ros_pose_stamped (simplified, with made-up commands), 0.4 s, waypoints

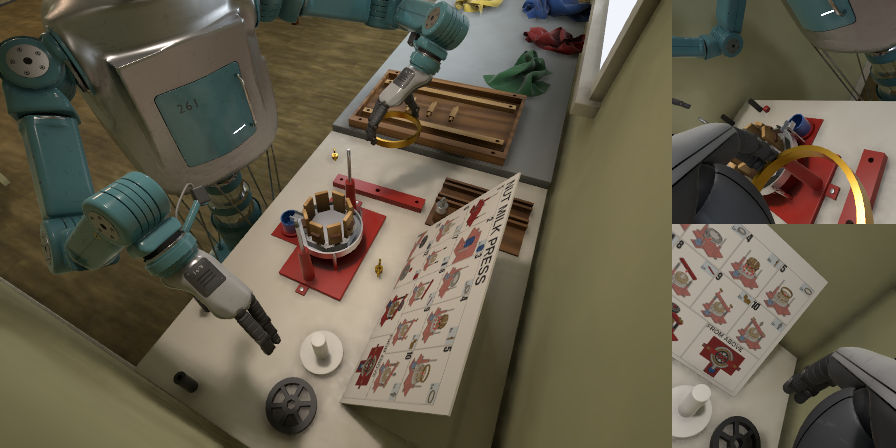R 587 -218 993, 1 0 -100, 98 17 1, 96, tips 15 -12 123, 21 105 125, 4 106 125. L 425 296 978, 0 1 -100, 15 99 1, 96, tips 16 21 118, 21 -112 121, 4 -111 122. Base. Camera 862 -243 1482, -49 39 -78, 68 73 -6
right_pose: {position: {x: 0.5871, y: -0.2180, z: 0.9932}, orientation: {x: 0.643, y: 0.766, z: 0.003, w: 0.004}}
right_gripper: {position: 0.0960}
right_thumb: {thumb_x: 0.0150, thumb_y: -0.0123, thumb_z: 0.1228}
right_index: {index_x: 0.0213, index_y: 0.1045, index_z: 0.1247}
right_middle: {middle_x: 0.0041, middle_y: 0.1061, middle_z: 0.1254}
left_pose: {position: {x: 0.4255, y: 0.2957, z: 0.9780}, orientation: {x: 0.075, y: 0.997, z: 0.004, w: 0.000}}
left_gripper: {position: 0.0960}
left_thumb: {thumb_x: 0.0159, thumb_y: 0.0211, thumb_z: 0.1184}
left_index: {index_x: 0.0214, index_y: -0.1118, index_z: 0.1208}
left_middle: {middle_x: 0.0039, middle_y: -0.1111, middle_z: 0.1221}
base: {forward: 0.0000, left: 0.0000, turn_left: 0.000}

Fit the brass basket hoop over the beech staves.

right_pose: {position: {x: 0.5872, y: -0.2179, z: 0.9937}, orientation: {x: 0.643, y: 0.766, z: 0.003, w: 0.004}}
right_gripper: {position: 0.0959}
right_thumb: {thumb_x: 0.0150, thumb_y: -0.0124, thumb_z: 0.1227}
right_index: {index_x: 0.0213, index_y: 0.1058, index_z: 0.1241}
right_middle: {middle_x: 0.0043, middle_y: 0.1063, middle_z: 0.1255}
left_pose: {position: {x: 0.4351, y: 0.2131, z: 1.0384}, orientation: {x: 0.126, y: 0.992, z: 0.003, w: 0.002}}
left_thumb: {thumb_x: 0.0149, thumb_y: 0.0051, thumb_z: 0.1224}
left_index: {index_x: 0.0209, index_y: -0.0975, index_z: 0.1252}
left_middle: {middle_x: 0.0049, middle_y: -0.1051, middle_z: 0.1231}
